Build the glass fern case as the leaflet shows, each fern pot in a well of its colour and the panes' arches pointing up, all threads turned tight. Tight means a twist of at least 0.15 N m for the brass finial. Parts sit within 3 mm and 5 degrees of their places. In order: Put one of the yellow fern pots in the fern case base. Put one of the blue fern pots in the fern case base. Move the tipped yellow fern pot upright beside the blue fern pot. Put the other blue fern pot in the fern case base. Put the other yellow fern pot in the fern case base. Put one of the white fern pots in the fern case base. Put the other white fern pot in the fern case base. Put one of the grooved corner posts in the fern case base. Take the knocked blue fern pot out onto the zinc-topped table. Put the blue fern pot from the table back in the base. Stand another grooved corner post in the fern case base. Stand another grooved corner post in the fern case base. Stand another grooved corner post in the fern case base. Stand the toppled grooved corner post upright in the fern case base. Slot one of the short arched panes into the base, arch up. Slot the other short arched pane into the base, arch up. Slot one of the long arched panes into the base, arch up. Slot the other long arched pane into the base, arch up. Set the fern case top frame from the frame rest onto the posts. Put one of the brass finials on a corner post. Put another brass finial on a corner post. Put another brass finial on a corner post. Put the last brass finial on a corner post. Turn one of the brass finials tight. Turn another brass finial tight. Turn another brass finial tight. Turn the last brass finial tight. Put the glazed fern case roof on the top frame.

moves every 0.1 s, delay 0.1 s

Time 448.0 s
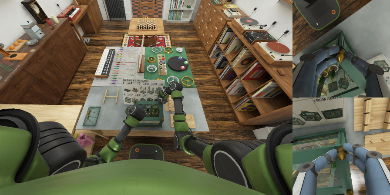C559 R532694353500600499599500488011t500485645i512512646m488513646e553652267 L471694315500600500425500566011t500515645i512487646m488487646e435655235

R502499498500538500500 L501498497500537500500
R502499498500539500500 L501498496500539500500
R502499497501540500500 L501498496500540500500
R502499497501540500500 L501498496501540500500
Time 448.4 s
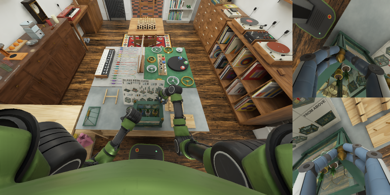C560 R532694353500600499586500449011t500485645i512512646m488513646e553654260 L471694314500600499457501590011t500515645i512488645m488487646e431653229

R502499497501540499500 L500498496501540499500
R502499497501535500500 L500498496501535499500
R501499497501524500500 L500498496501524500500
hold
